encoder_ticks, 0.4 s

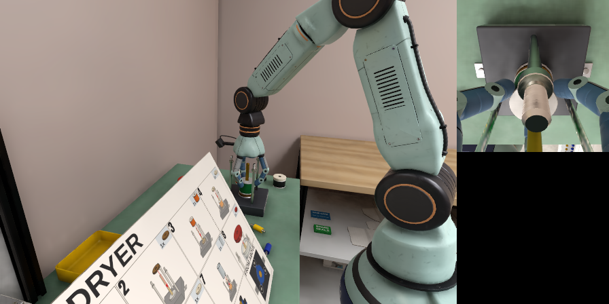R joints 28 8 118 6 45 87, 335 -186 83, -1 0 -100, -48 -87 0, 41, tips 0 -28 146, 25 15 146, -24 14 146. Torso joints 223. Base. Camera 203 543 448, 24 -91 -35, -96 -27 3
2370,2141,3393,2119,2565,3033,41,0,-28,146,25,15,146,-24,14,146,223,0,0,2048

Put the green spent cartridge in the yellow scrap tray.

2379,2079,3340,2111,2680,3039,26,0,-21,144,14,9,143,-15,9,142,223,0,0,2048
